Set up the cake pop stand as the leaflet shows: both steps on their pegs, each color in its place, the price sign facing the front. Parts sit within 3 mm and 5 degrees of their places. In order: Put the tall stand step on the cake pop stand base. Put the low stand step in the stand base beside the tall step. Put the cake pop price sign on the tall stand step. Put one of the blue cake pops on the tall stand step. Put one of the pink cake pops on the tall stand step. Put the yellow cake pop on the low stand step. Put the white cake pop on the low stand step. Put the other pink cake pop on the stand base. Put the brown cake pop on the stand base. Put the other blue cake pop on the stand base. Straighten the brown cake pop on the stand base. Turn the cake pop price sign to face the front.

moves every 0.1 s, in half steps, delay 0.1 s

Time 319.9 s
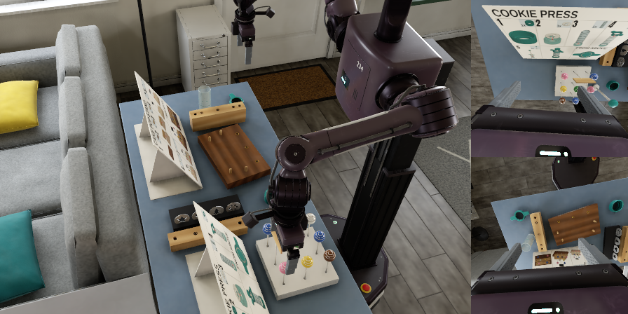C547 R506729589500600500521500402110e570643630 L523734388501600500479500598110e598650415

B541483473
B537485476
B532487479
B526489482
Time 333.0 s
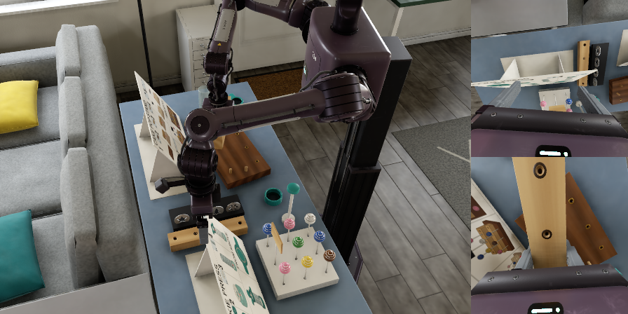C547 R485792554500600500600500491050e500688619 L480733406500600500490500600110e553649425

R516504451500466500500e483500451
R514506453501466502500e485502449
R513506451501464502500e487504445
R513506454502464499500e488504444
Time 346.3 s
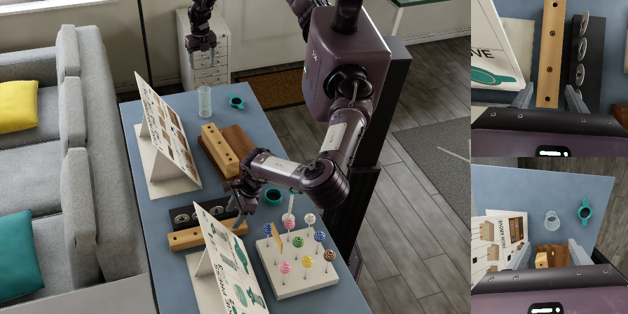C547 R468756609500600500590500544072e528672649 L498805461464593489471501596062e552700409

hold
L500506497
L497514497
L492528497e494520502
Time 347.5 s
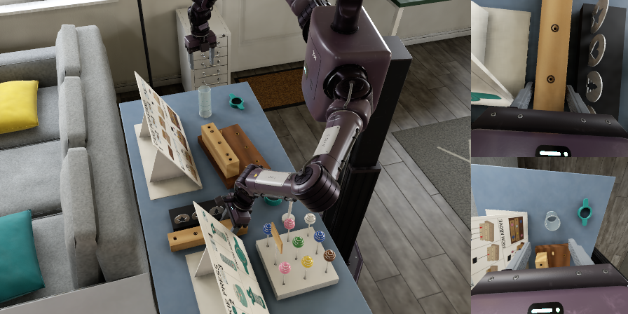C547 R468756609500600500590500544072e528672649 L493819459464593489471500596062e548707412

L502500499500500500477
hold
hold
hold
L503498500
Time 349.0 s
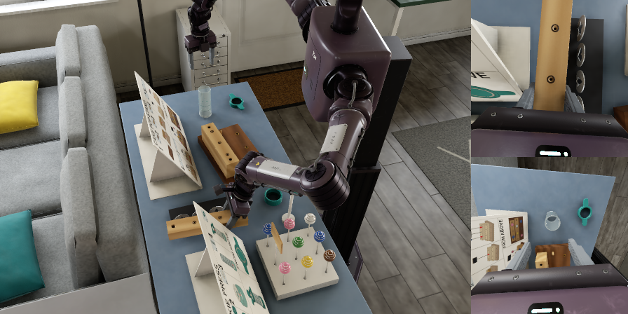C547 R468756609500600500590500544072e528672649 L493803459466594493481500598050e553700409

L518410530499536496500
L525428544497536497500
L536446559499536498500
L545468575500536497500
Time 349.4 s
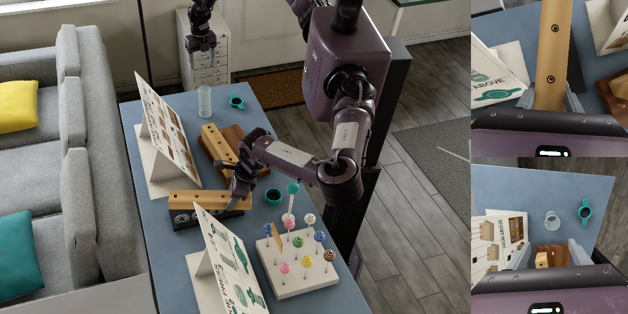C547 R468756609500600500590500544072e528672649 L497785466468595501508501600050e559694407

L551484588502534499500e451492514
L555494596502534499500e433494524
L556496597503534500500e429498531
L555498596503532500500e422502542
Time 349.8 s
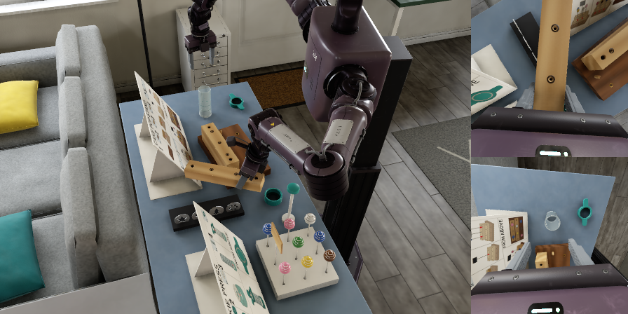C547 R468756609500600500590500544072e528672649 L507780484472596509534501594050e549693410

L553498594503532500500e416502552
L553500597504534502500e412506564
L549504598503534503500
L535514594504534505500
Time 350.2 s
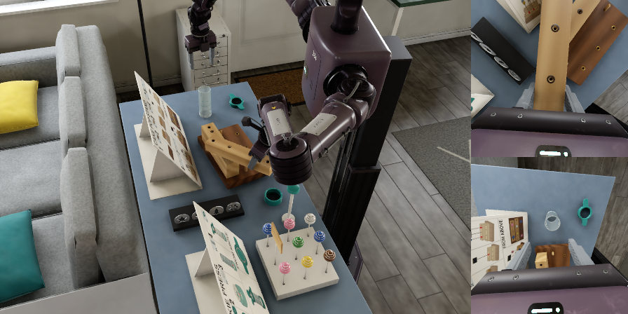C547 R468756609500600500590500544072e528672649 L519781505476595518557499582050e530693423

L521528594505536503500
L507546587505536503500
L492556579505534506500e474544549
L483558568505532506500e483538536
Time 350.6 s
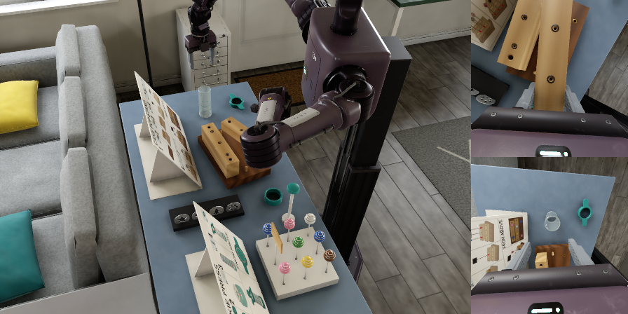C547 R468756609500600499590500544072e528672649 L524788526480595526577499564050e516701440

L478556557505528506500e491534529
L482544537504518505500e495526518
L489526521505510503500
L494508508504506502500
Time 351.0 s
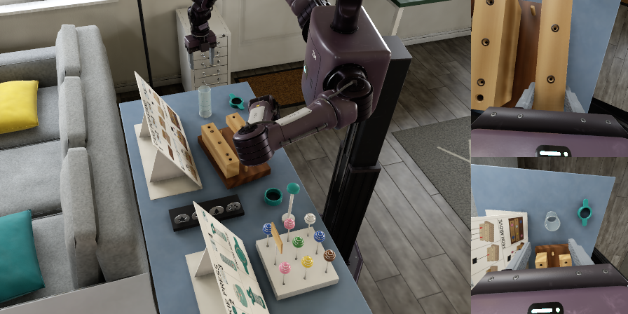C547 R468756609500600500590500544072e528672649 L520800540484593532589500546050e513708449

L499500498501502502500
hold
hold
hold
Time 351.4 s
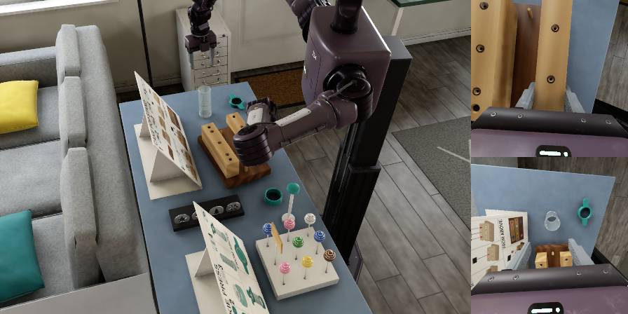C547 R468756609500600499590500544072e528672649 L518801541484593533590500544050e513709449

hold
hold
L503498497
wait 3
L503506497504500502500
L503518497
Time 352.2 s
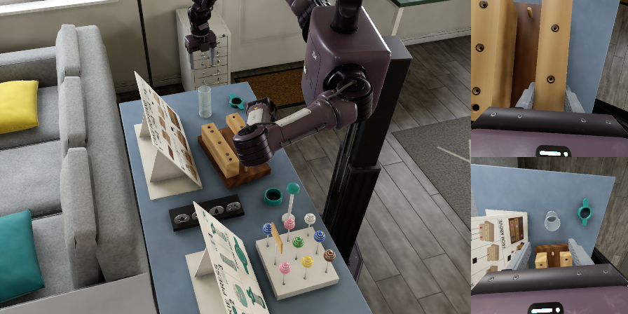C547 R468756609500600499590500544072e528672649 L518802541484593533590500544050e513709449

L502526496
L503528497
L503526497
L502516499
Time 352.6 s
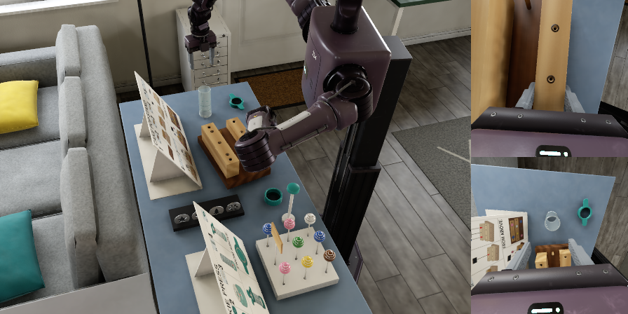C547 R468756609500600500590500544072e528672649 L519808540484593534590500544050e514713448

L502506499
L504500499
hold
hold
L502498499501500502512
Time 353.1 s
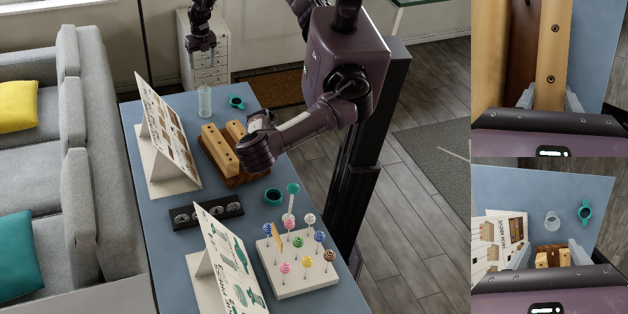C547 R468756609500600499590500544072e528672649 L519810540483593534590500544050e514715448

hold
hold
hold
L503500497
L503500497500500500500
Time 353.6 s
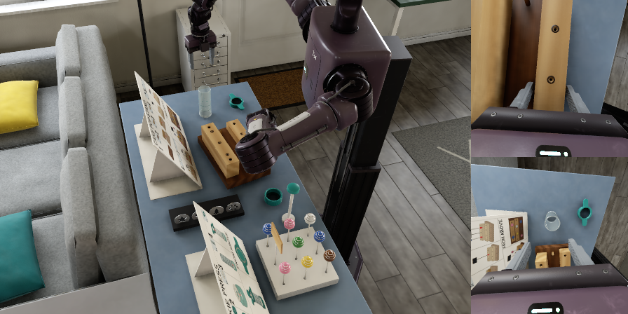C547 R468756609500600499590500544072e528672649 L519810540483592534590500544062e515715448

hold
hold
R509504492500500500497 L505490496e497490500
R517514486500500500497 L506476492e498482494
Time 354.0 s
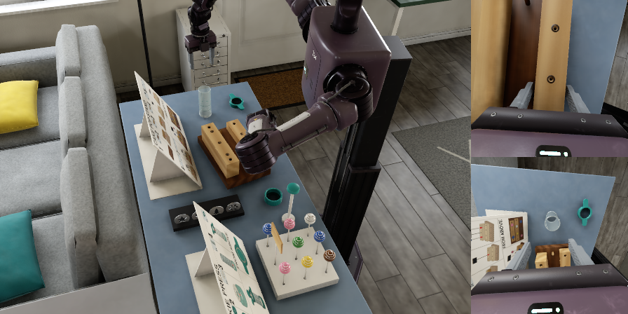C547 R468756609500600499590500544072e528672649 L519810540483593534590500544062e515715448

R529528475 L510458481499500498500e501472486
R540540467 L514446474495500497508e498466483
R548550458 L518450469486500493500e490462506
R556556454 L519460464477500489500e480460528
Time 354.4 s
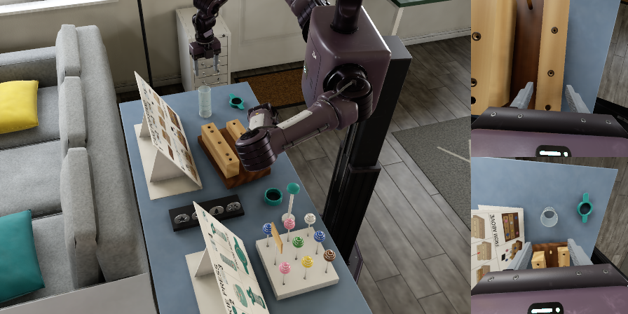C547 R473762604500600500590500544069e528674650 L520802537484593533590500544062e514709446

R557558453 L519468464471500485500
R556560451 L518472466471500485500
R556560451 L516476467473500487500
R556558451e471534485 L513480470475500490500e480462541
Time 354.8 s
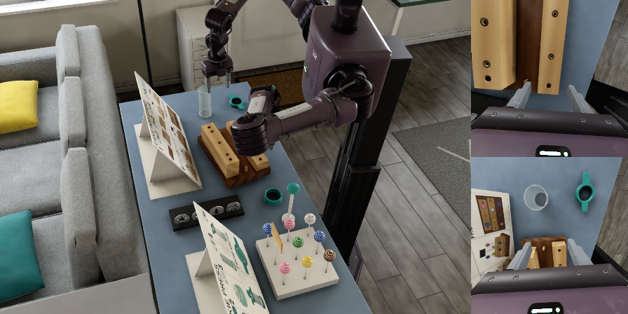C547 R485776594500600500590500544069e525678649 L524794529494599514590499544070e510701452

R551552455e473540484 L510484478482500492500e488460535
R544546462e474538483 L509490486489500494500e492470521
R532532472e482530489
R521518482
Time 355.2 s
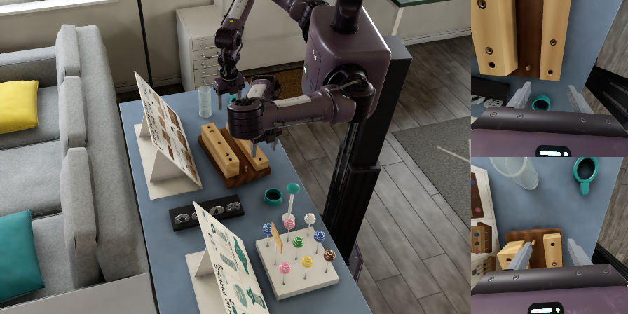C547 R496788585500600500590500544069e519685646 L526791525500600501590500544070e507694459

hold
hold
hold
R502510499 L503510497
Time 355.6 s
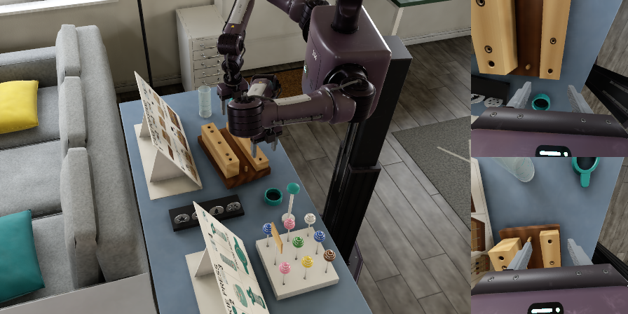C547 R498791582500600500590500544069e518687645 L526791525500600500590500544070e507694460

R502526499501498502500 L503524497
R502542499 L502542499
R500554500e488540492 L502556499498500501500
R502560499 L503560497
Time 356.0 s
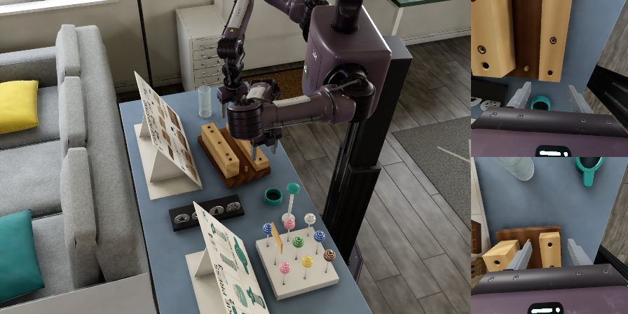C547 R498796582500600500589500545069e516690644 L526797525501600500590499544070e507697460

R503558500 L503558497
R503546500500500500500 L503546497e502524506
R504532499 L503530497e501512504
R503514497 L502514499
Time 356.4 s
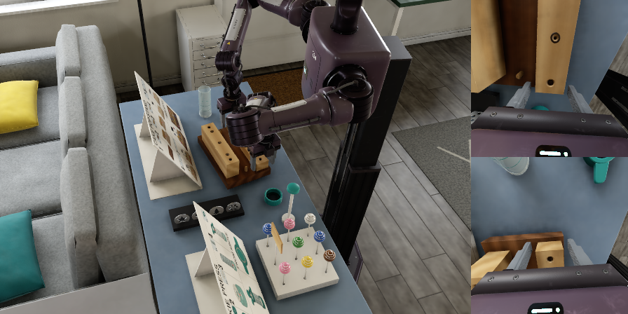C547 R498809583500600500589500545069e514697642 L527809524500600499590500544070e507705463

hold
hold
R502498499501500502470 L502498499500500500469
hold
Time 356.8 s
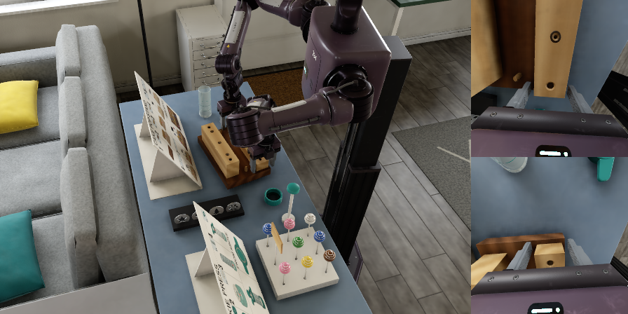C547 R498811583500600500589500545069e514698641 L527811524500600499590500544070e507706463

R502498499500500500500
hold
hold
hold
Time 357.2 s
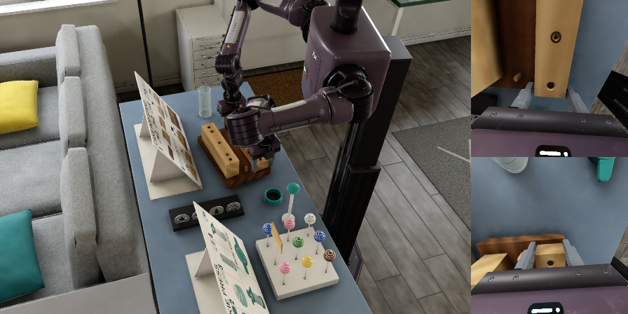C547 R498811583500600500589500545050e514698641 L526811524500600499590500544053e507706463

hold
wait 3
R504490499 L503490497
R503478497 L503480497
R502462499 L502464499501500502500
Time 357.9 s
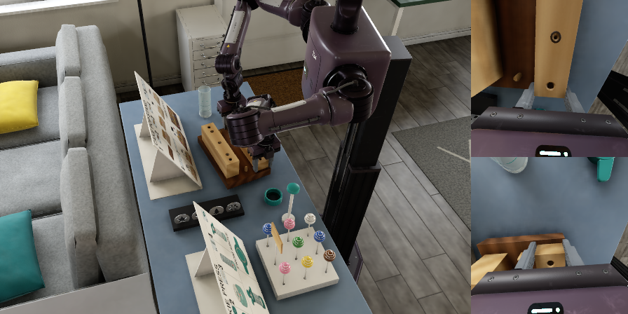C547 R498810583500600500590500544050e514698641 L526810524500600499590500544050e507705463

R499454496 L500454497
R485462489 L485462489
R466476482 L466476482
R452490473 L451492474
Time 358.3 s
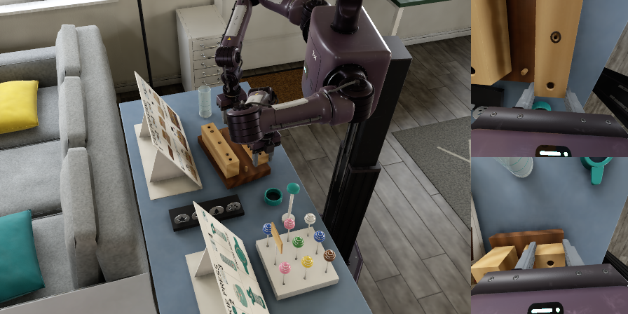C547 R496802582499600500590500545050e515695642 L525802524500600499590501544050e507701460

R448500471 L448500471
R462502478 L462500478e507488483
R478500487 L478500487e503492492
L493498495e502494496
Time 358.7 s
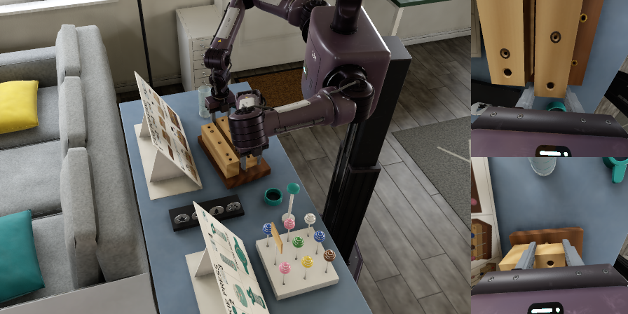C547 R486802577500600500590500545050e509695636 L514802518500600500590500544050e509697454

R503498500
R503498500
hold
hold
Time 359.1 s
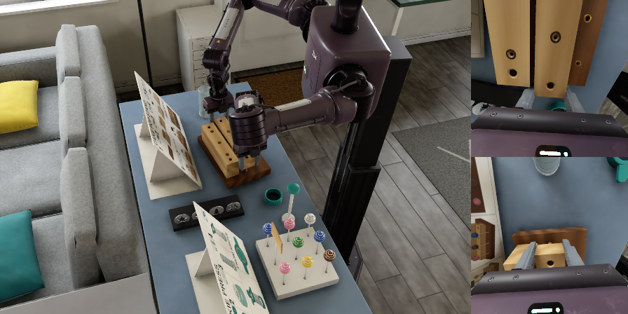C547 R485802576500600500590500544050e509695635 L513802518500600499590500544050e509697454

hold
R502506499 L502504499
R503512500 L503512500
R503518500 L503518500
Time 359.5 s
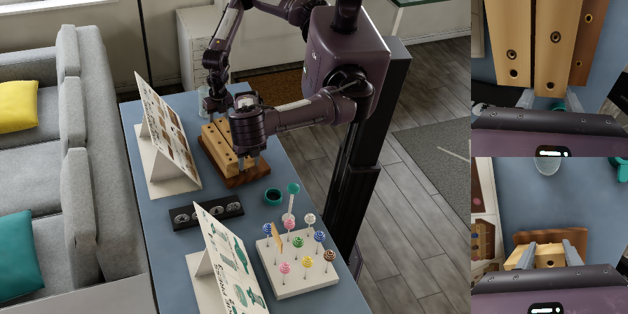C547 R484803576500600500590500545050e509695635 L513803518500600499590500544050e509697454

R502522499 L502522499
R502522499 L503522497
R502522499 L502522499
R502518499 L502518499
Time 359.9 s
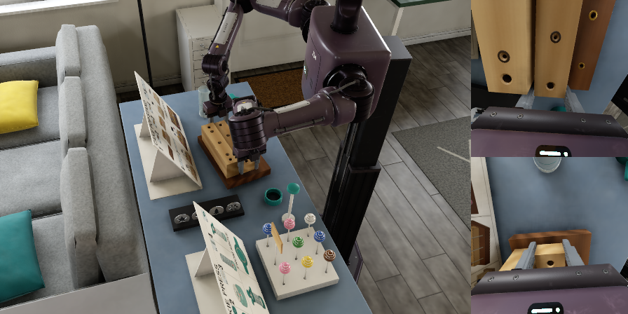C547 R484808576500600500590500545050e508698634 L513808518500600500590500544050e509700455

R503514497 L502514499
R503508497 L502508499
hold
hold
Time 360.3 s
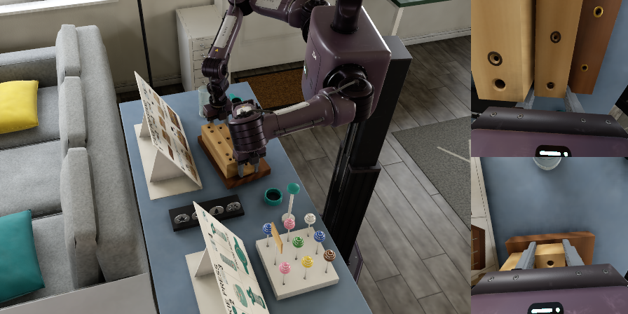C547 R484811576500600500590500545050e507700633 L513811518500600500590500544050e509703455

R503500500500500500520 L502502499500500500520
hold
hold
hold
hold
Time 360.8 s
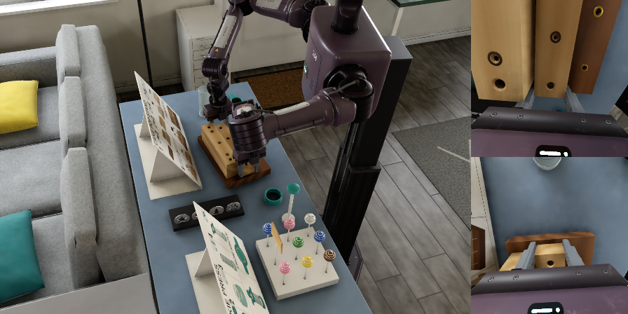C547 R484811576500600500590500545051e508700633 L513811518500600500590500544057e509703455

L504498499
R503498497
hold
hold
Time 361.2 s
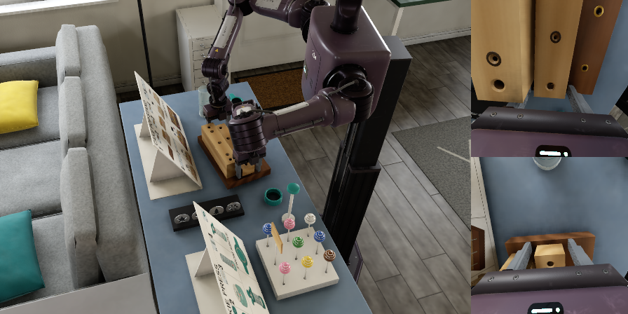C547 R484811576500600500590500545070e508700633 L513811518500600500590500544070e509703455

hold
R501486502 L503488497
R501470504 L503472495
R499446508e506470510 L504452486
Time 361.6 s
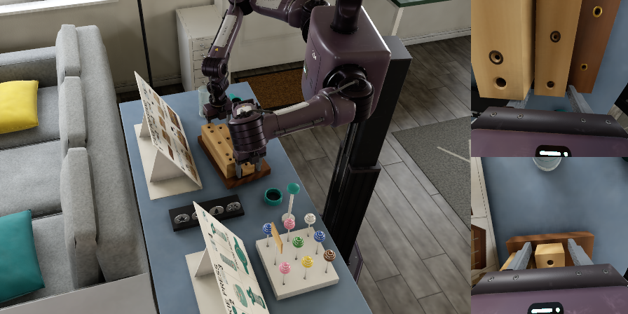C547 R484809577500600500590500545070e508699633 L513809518500600500590500544070e509702455

R498426515 L500438476501496502500
R500412524 L485444449501490502500
R503408534 L471460424501484502500
R503406540 L465468414503482503500
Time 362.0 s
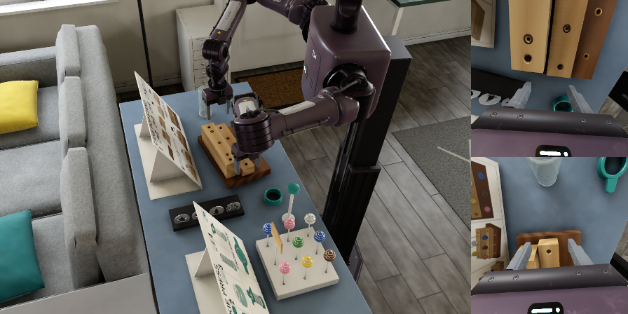C547 R484793581500600500589500545070e512691639 L511798510499600500587501549070e512695446

R502404541 L460472412501480504500e550468427
R503404543e541454528 L463474418501480504500e549470438
R503406546e540442521 L468476430501484504500e550480448
R503410543e537446512 L479482449500490503500
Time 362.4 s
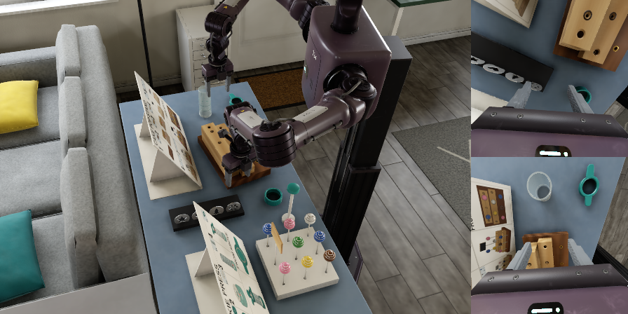C547 R484772591499600500590500545070e523683648 L502792491496600502579502561070e523688430

R505420536e535452509 L488490468501494502500
R502442527e522470504 L495496486500496500500
R502466517 L499498496
R501484507
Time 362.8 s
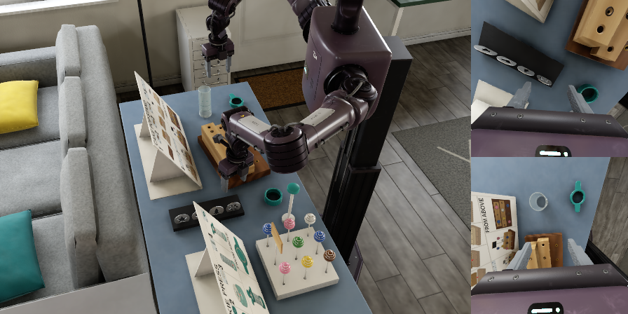C547 R484757598500600500590500545070e531673652 L500790485495600502576502564070e529687424

hold
hold
hold
hold
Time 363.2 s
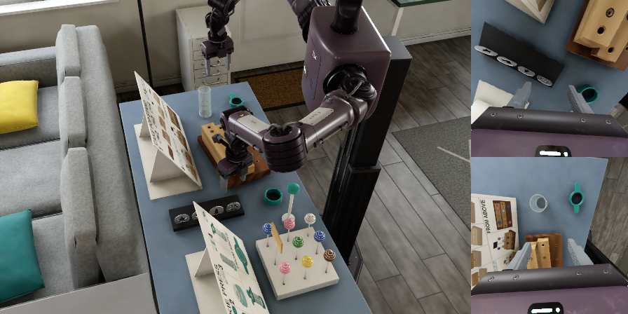C547 R484756598500600500590500545070e532673652 L499790486495600502576502564070e529687424

hold
B499498502
B496491508
B492480517
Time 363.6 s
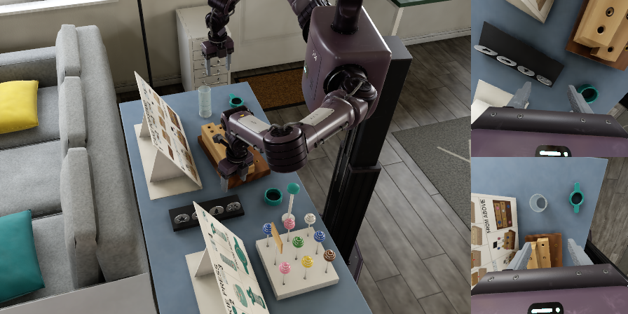C547 R484756598500600500589500545070e532673652 L500790485495600502576502565070e529687424

B487469525
B484461532
B481453538
B479447544
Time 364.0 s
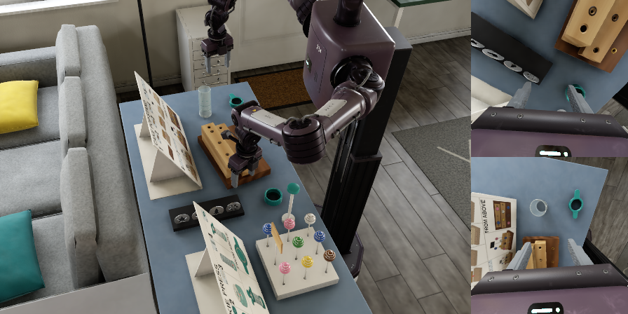C547 R484755604500600500585500552070e528673661 L509790493495600502570502571070e541687433

B478444547
B478442548
B478442548
B479444547
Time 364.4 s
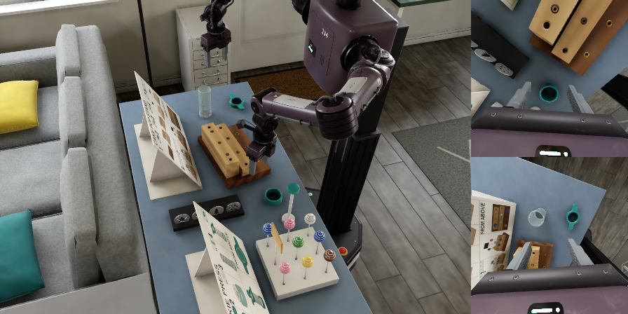C547 R481755614500600500577500564070e517673676 L523790508495600501559502580070e563687452

B480448544
B481454539
B484461533
B488469525
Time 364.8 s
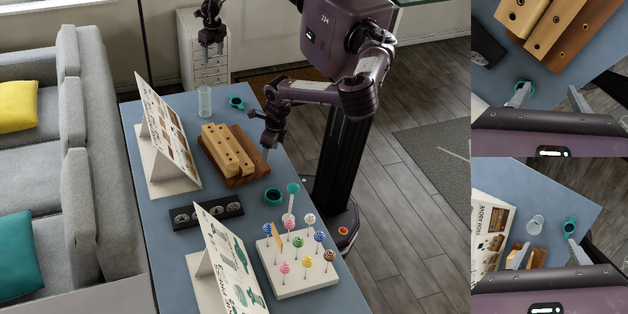C547 R478756623500600500568500574070e505673688 L533790523495600500548503587070e581687473

B492479517
B495490509
hold
hold
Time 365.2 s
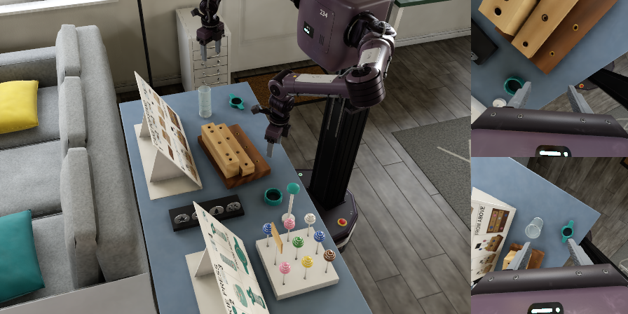C547 R476756625500600500564500577070e499673693 L535790528495600500544503590070e588687483

hold
hold
hold
L502490493500498500530
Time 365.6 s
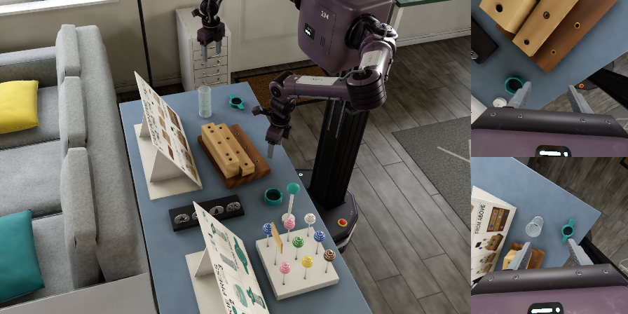C547 R477756624500600500564500577070e500673693 L536790527495600500544502590070e588687483

L502482477498494501500
L500466455500488503500
L500452436501484504500
L499444423498482504500
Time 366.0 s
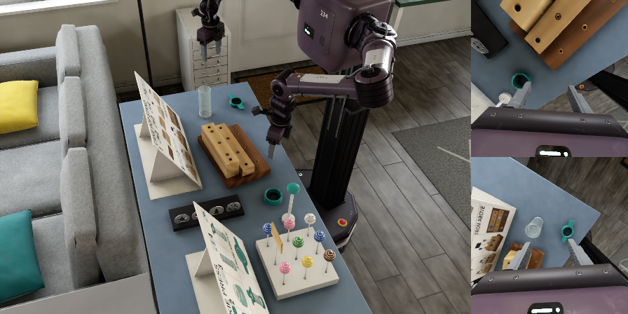C547 R477756625500600500564500576070e500673693 L535785520494600499539503592070e592685481

L500442418498480504500
L499444413498480504500
L498450409498478504500e546488497
L499462405500478506500e535490501
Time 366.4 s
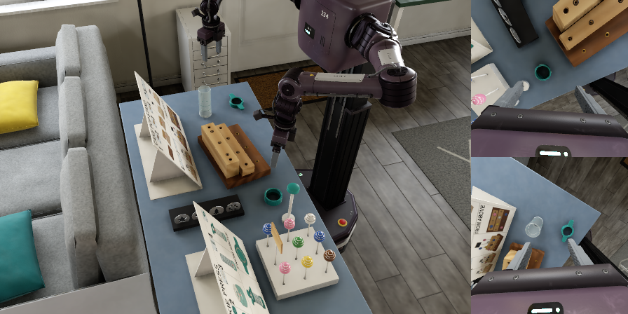C547 R477756625500600500564500577070e500673693 L535772501490600497524505597100e606682479

L498470401500478506500
L500482399500480503500
L498492398498480504500
L497496396500478506500
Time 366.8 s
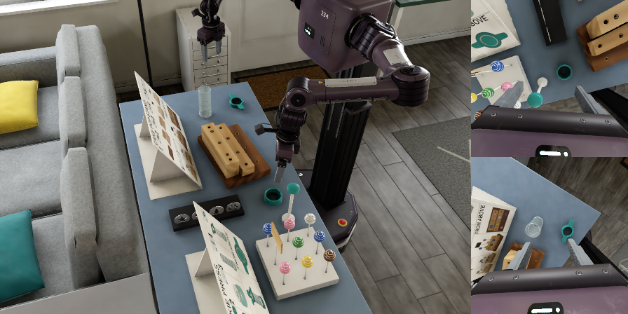C547 R477756625500600500564500577070e500673693 L534767479488599496508505600100e614682479

L497498396500480506500
L498498398500480506500
L498498398500480506500e479498500
L497496399500480506500e469494501
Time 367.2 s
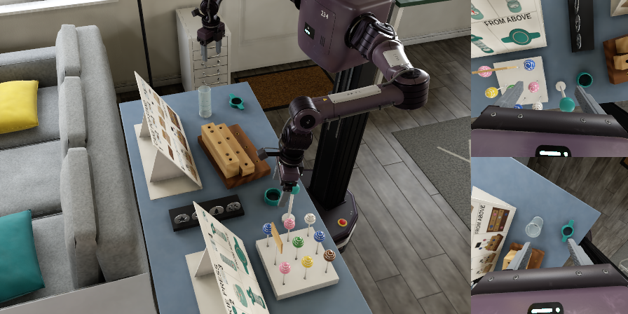C547 R477756625500600500564500577070e500673693 L533767456484599494491504600100e614683479

L497496399500480506500e462496502
L498498406498480504500
L498498416498482504500
L500498442498488504500
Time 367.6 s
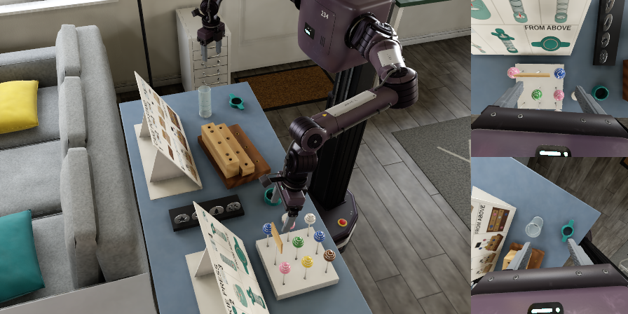C547 R477756624500600500564500577070e500673693 L532767434482598492477503597100e607683479

L502498466498494504500
L501496486498496501500
hold
hold
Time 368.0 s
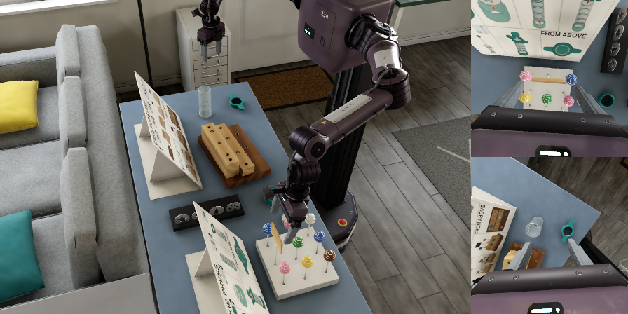C547 R477755624500600500564500577070e500673693 L532767426481598491472503596100e603684479

hold
hold
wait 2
L502498506
hold
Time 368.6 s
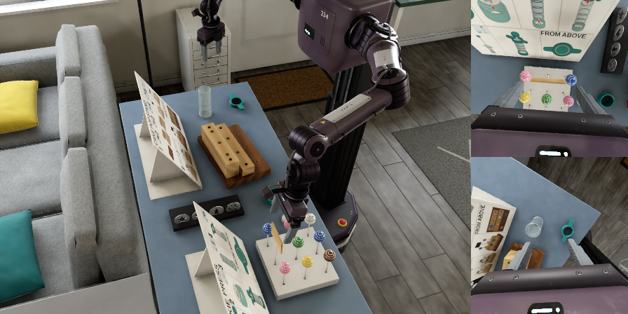C547 R477756624500600500564500577070e500673693 L532767426481598491472503596100e602684479

hold
hold
L501506502
L502516499500500503500
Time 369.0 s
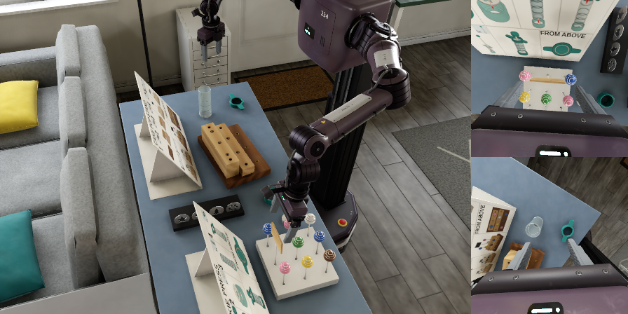C547 R477756625500600500564500577070e500673693 L532767427481598491472503596100e603684479

L497532497
L495544494498498501500
L493550495498500501500
L492548497
